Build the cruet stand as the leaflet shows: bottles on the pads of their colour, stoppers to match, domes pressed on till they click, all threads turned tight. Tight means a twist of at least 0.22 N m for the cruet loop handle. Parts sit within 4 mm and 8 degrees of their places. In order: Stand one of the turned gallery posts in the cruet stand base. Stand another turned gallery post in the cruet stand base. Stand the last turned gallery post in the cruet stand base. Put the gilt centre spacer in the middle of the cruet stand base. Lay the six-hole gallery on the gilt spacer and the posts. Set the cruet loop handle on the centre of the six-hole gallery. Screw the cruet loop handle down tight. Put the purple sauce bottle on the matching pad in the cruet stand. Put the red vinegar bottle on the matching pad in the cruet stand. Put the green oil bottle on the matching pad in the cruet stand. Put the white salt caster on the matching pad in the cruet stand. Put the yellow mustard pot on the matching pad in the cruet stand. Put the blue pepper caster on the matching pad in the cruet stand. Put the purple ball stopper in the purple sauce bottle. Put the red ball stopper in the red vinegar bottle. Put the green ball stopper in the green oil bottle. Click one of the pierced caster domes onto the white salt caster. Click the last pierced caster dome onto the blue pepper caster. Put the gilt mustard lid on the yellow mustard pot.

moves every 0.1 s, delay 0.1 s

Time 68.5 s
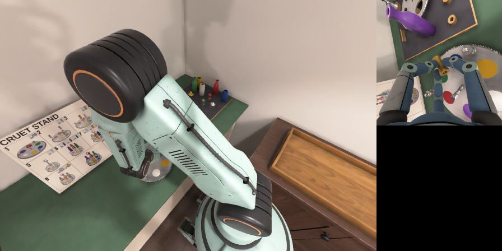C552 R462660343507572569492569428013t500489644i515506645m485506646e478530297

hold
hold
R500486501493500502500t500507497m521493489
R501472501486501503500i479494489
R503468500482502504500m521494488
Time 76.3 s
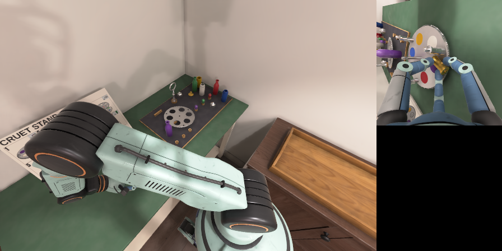C552 R446667308561568540443573463022t500479647i515508651m483509648e456552284

R498491498
R499495499i494499498m507497499
hold
Rm508498499
hold
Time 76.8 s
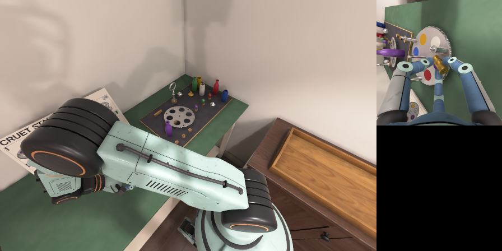C552 R445663308561568540443573463022t500479647i515508651m482508650e457550283

hold
R498492501494498504500
R496485501487497508500
R491484502480495512500
R486489502475494515500
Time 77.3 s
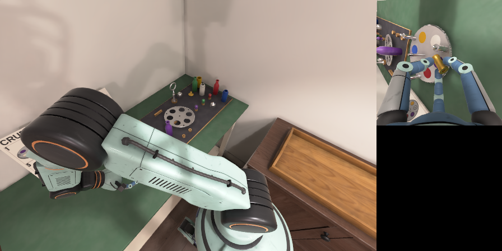C552 R444660308556575535440566455022t500479647i515508651m483508651e462544285

R482493502472493517500
R481497503472492519500
R479499503473491521500
R479500503474491522500
R480502503475491522500
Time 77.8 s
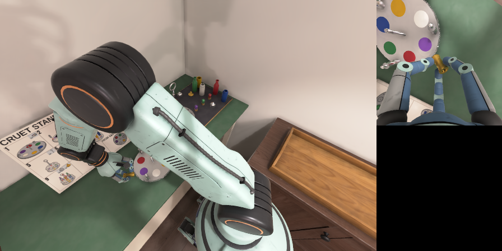C552 R433657308525597497436514425022t500479647i515508651m483508651e474533295

R482504503477492522500
R484507502479492523500
R486510502481493521500
R491512502486495516500
R496513501491497512500
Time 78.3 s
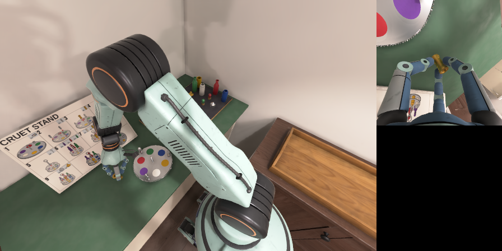C552 R422660308490590458454458421022t500479647i516508651m483507651e477536308

R499510499494499507500
R500505499497500503500
hold
R500501500499500501500
R500500500
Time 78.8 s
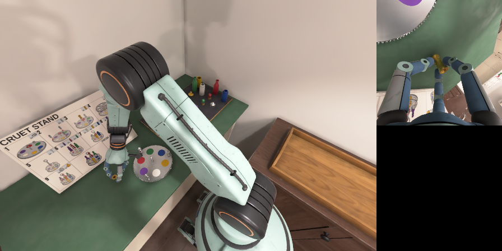C552 R421664308480584450462446425022t500479647i516508651m483507651e476541313

R500500500500500500500
hold
hold
R502503501499500504500
R503506501498500507500
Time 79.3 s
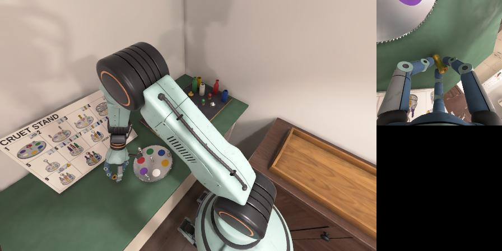C552 R421664308480584449463446425022t500479647i516508651m483507651e476541313

R502507501499500506500
R501507500
hold
R500502500499500500500
R500501500
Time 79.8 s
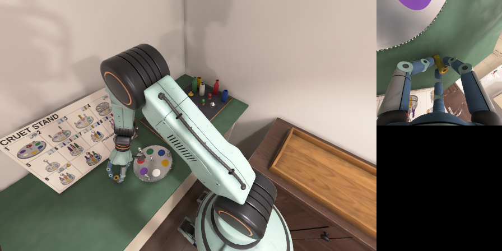C552 R421667308474581448467442426022t500479647i516508651m483507651e476542315

R500501500500500500500
Ri495499498m505499498
Ri498500499m502500499
R500500499t500499500i501500500m499500500
Rt500496500i503501500m497502500
Rt500494500i504503500m496503500
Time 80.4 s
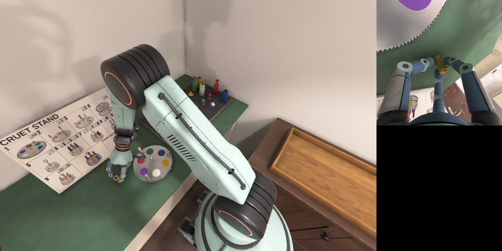C552 R421667308474581447467441426024t500479647i517508651m482508651e476543315

Rt500487500i514509497m486509497
Rt500492500i510507497m491507497
Rt500499500i506504497m495504497
Ri500501498m501501498
hold
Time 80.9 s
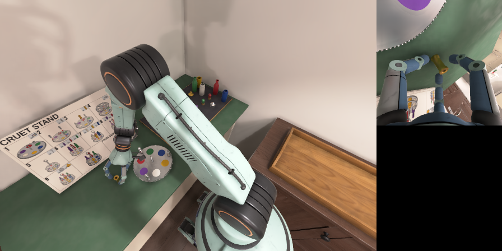C552 R421667308474581447467441426046t500469647i527515648m472515647e476543315

hold
Ri499500500
hold
R500499500m501500500
R500498501
R501494502
R502489503502500499500
R501489501508500496500
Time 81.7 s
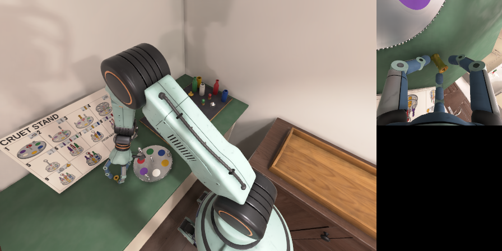C552 R422666309474581447467441426043t500471647i525515647m475515646e476542315

R499492498515499492500
R497494495519499490500
R496495494521499490500
R497495494522499490500
R496495494521499490500
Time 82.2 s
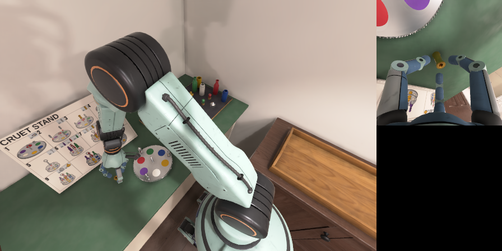C552 R421662308486595472462468413043t500471647i525515647m475515646e478533304

R496496495517499491500
R497497497513500493500
R499499499508500496500
R500500499504500498500
hold
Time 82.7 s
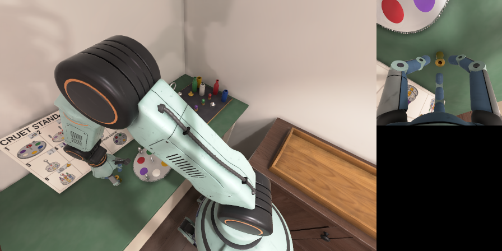C552 R420660307500600499461499408043t500471647i525515647m475515646e476531294

hold
hold
R500511500t500505500i496497500m504497500
R500521499
R500516499t500505500i496497500
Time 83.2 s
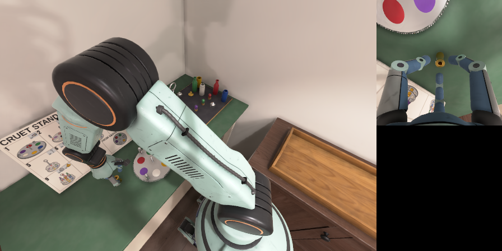C552 R420662306500600500461500408041t500472647i524515647m476515646e474533294

Rt500505500i495497500m504498500
Rt500505500i495497500m504498500
Rt500505500i495497500m504498500
Rt500505500i495497500m504498500
Rt500505500i495497500m504498500
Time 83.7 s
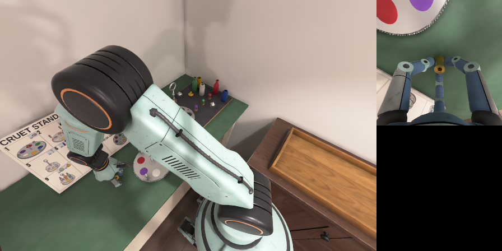C552 R420666306500600500461500408025t500480647i517510647m482511646e472535295

Rt500505500i495497500m504497500
Rt500501500i498499499m500499500
Rt500506497i491495495m507496496
Rt500511494i485491491m515492492
Rt500515491i481488487m519489488
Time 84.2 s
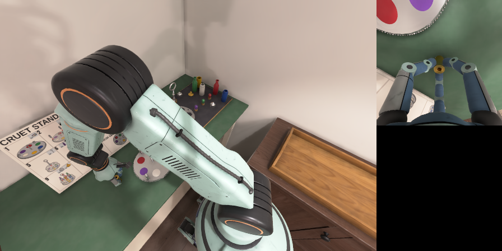C552 R420666306500600500461500408018t500484647i514508647m484509647e472535295

R501498501
R504488502t500514493i482489489m518490490
R509476505m517490490
R523469514
R537467523
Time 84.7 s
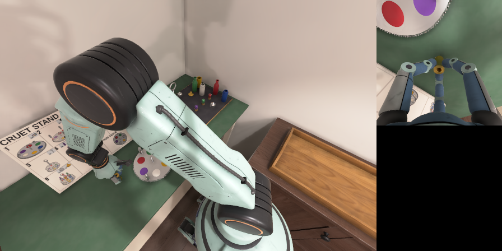C552 R423661307500600500461500408015t500485646i513508646m485509646e476531295

R546470528500500500500
R549474530
R549478529
R544484526
R534495520
